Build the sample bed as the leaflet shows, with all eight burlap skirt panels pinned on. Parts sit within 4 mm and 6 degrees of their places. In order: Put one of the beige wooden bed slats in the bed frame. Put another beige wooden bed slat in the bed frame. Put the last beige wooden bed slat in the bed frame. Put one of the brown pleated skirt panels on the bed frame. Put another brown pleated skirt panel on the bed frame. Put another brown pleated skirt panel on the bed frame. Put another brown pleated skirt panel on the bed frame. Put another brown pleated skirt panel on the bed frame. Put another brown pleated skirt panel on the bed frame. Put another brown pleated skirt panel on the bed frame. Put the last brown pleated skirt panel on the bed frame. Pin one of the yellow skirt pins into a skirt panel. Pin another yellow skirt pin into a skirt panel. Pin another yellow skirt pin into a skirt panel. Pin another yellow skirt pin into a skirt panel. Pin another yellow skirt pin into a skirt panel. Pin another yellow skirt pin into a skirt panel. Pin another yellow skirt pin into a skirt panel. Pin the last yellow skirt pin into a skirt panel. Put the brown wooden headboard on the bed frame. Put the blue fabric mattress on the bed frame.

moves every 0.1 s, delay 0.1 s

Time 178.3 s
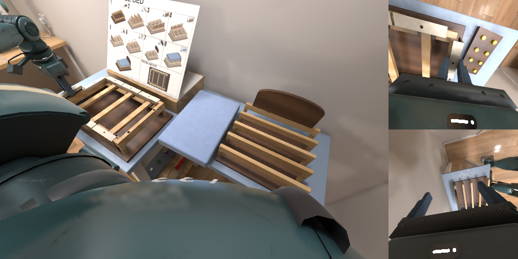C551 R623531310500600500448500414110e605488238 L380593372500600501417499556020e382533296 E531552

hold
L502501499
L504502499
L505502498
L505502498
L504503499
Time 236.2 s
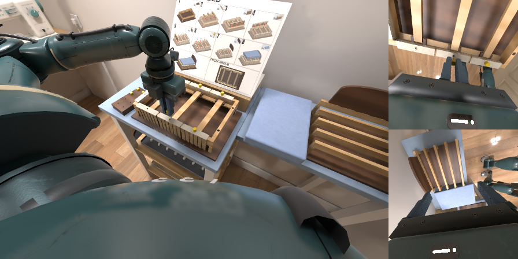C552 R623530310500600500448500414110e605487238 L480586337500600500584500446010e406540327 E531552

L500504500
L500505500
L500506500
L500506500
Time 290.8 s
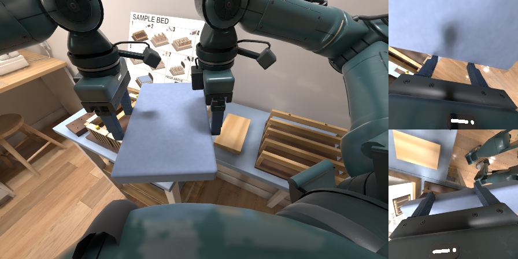C547 R511562320504600499505499400094e581525330 L461561312496600500503500400070e400520272 E476547

B501513515
hold
hold
hold
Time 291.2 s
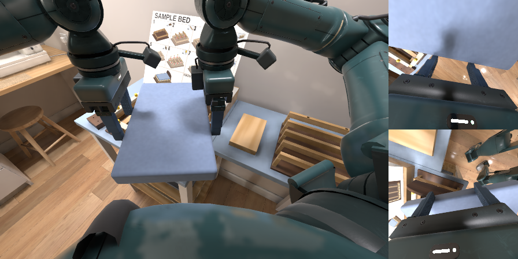C547 R511562320504600500505499400094e581525330 L461561312496600500503500400070e400520272 E476547

hold
hold
hold
hold
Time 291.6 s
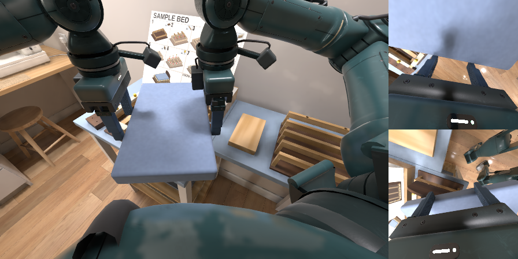C547 R511562320503600499505499400094e581525330 L461561312496600500503500400070e400520272 E476547

R486499506500498504500 L509499506501498495500
R482499516500495504500 L505500512501496495500
R479499524500491503500e486498505 L502499513501491496500
R477499529500486503500e486492504 L502499510501486496500
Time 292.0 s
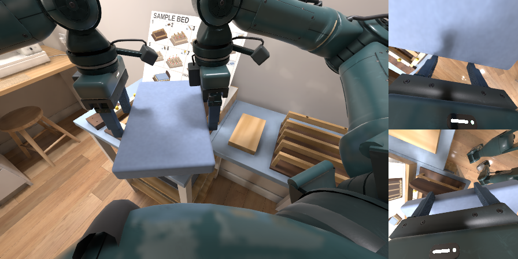C547 R508562325503600500509499400094e579526330 L459561315497600500507500400070e400520272 E476547

R476498531500483503500e485494505 L503499509501484496500
R477498530500483503500e482498506 L504499509501483496500
R476498529500483503500e481499506 L504500509501483496500
R475499528500483503500 L505499509501483497500
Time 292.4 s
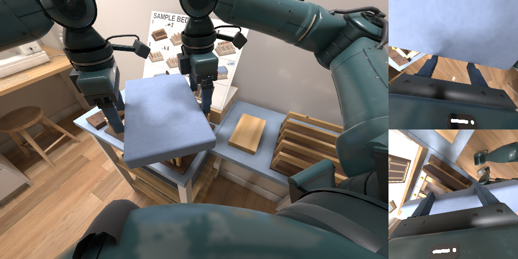C547 R502562338503600500531499405094e574524332 L456561318498600499530500404070e399520271 E476547

R474499528500482503500 L505499510501483497500
R473499527500482502500 L506499511502483497500
R472499526500482502500 L507500511502483497500
R472499525499483502500 L507499511502483497500
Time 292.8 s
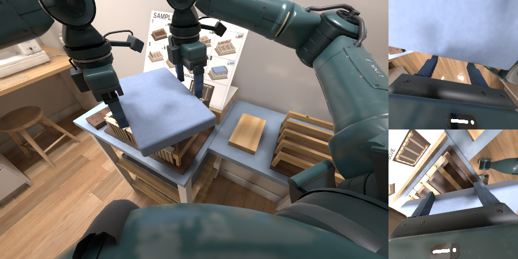C547 R495562352503600501553499415095e565524334 L455561320499600499552500414070e399520272 E476547

R472499524499483502500 L508499512502483497500
R472499523499483502500 L508499513502483498500
R471499523499483502500 L508499514502483498500
R471499522499484502500 L507498516502484498500
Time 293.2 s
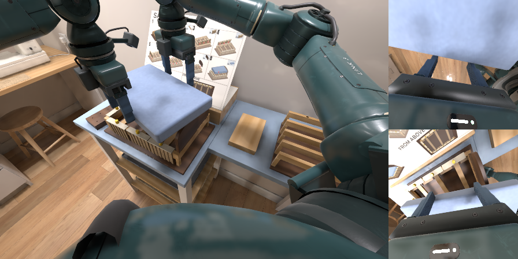C547 R487562364503600501573499431095e554524336 L455561324499600499571500430070e401520273 E476547

R470499523499484501500e463494496 L506499519502485498500
R470501523499485501500 L505501522502486498500
R473506522499490501500 L501508524502490498500
R479514517 L497515525
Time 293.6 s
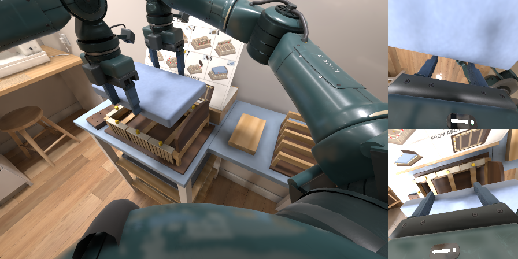C547 R477562376503600502586499449095e539522335 L456562330500600499585500447070e404519275 E476547

R486524509499499502500 L500524519502499498500e505509505
R493533499 L505532510
R496535493 L509534504
R497533492 L509532502
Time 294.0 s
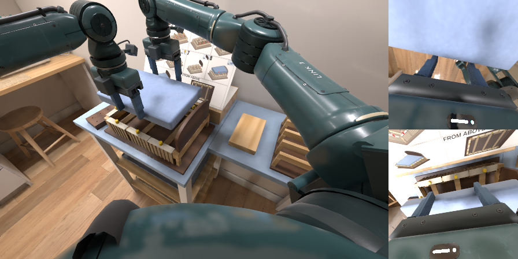C547 R475573382503600502587498451095e531527334 L454573335500600499586500449070e406523277 E476547

R496527491 L508526502
R495520492 L507519503
R494510493 L506509503
hold
